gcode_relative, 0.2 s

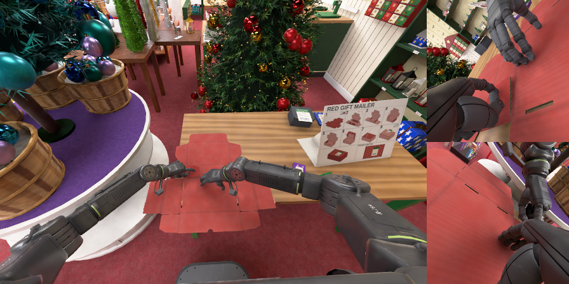R 453 -16 13, 2 3 -100, 30 95 3, 81, tips 13 -9 103, 18 89 104, 4 90 105, -10 90 102, -24 87 86. L 524 119 4, 24 -19 -95, -42 86 -28, 0, tips 27 -65 80, 24 -93 101, 4 -33 54, -9 -32 49, -19 -32 46. Base. Head -3 49. Camera 127 -4 687, 66 -3 -75, -5 -100 0

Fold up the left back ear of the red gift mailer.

T1 G91 G1 X-0.1 Y-0.4 Z0.0
T2 G91 G1 X0.9 Y2.7 Z6.5 A-0.1 B-1.1 C-0.2 S0.0
T2 M100 (index) -0.2 0.9 1.0
